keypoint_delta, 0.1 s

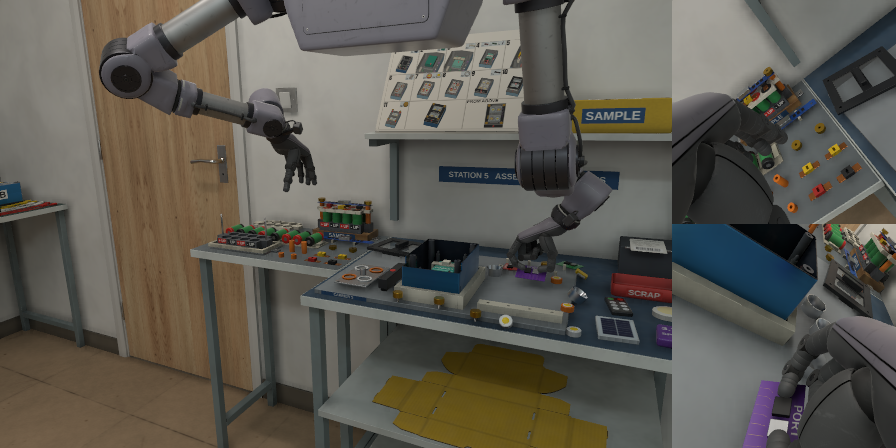R 449 404 1140, -4 100 -3, -76 -1 65, 15, tips 16 25 108, 23 65 110, 5 43 67, -12 41 60, -27 38 54. L -101 203 1300, 0 100 0, -48 0 -88, 96, tips 15 12 123, 26 -105 124, 5 -106 125, -16 -106 122, -40 -102 103. Base. Camera 451, -1 23 97, 100 3 0

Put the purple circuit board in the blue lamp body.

R499497494520500539526499532t500501500i500497499m500500500r500500500l500500500 L500500500t500500500 B500500500
